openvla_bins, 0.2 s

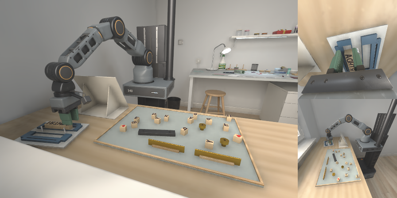R -313 82 562, 1 94 33, -18 33 -93, 28. Base. Camera 312, -1 -94 -33

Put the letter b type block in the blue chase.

156 115 123 128 153 137 92 128 128 128
